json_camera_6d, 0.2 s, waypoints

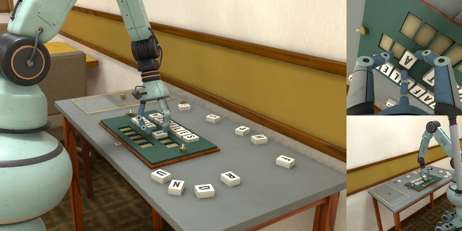R -42 39 1224, 17 98 6, -47 3 88, 53, tips 0 -34 147, 30 18 147, -31 18 147. Base. Camera 498, 0 -94 -34
{"arm": {"position": [-0.042, 0.039, 1.224], "rotation": [-0.865, 0.181, -0.468, -0.471, 0.029, 0.882], "gripper": 0.053, "thumb": [0.000, -0.034, 0.147], "index": [0.030, 0.018, 0.147], "middle": [-0.031, 0.018, 0.147]}, "base": [0.000, 0.000, 0.000]}

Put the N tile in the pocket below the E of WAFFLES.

{"arm": {"position": [-0.041, 0.033, 1.213], "rotation": [-0.902, 0.157, -0.402, -0.404, 0.018, 0.914], "gripper": 0.061, "thumb": [0.000, -0.039, 0.147], "index": [0.034, 0.019, 0.147], "middle": [-0.034, 0.019, 0.147]}, "base": [0.000, 0.000, 0.000]}
